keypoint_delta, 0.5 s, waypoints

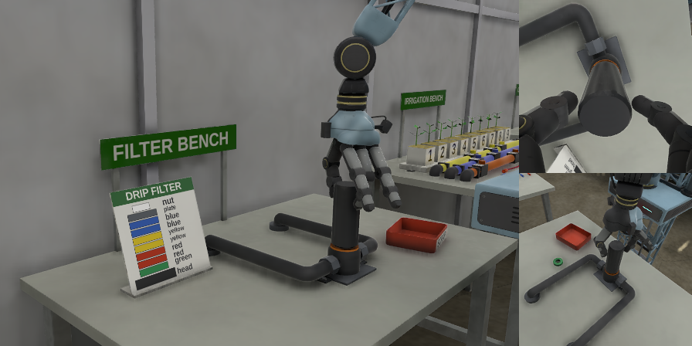R 187 274 1068, 0 100 0, 39 0 -92, 66, tips 0 -46 176, 30 123 159, 0 43 178, -30 121 160. Camera 448, 0 21 98, 100 -1 0

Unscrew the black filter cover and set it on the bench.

R500500500578501499421500500t500499500i500503498r500503497
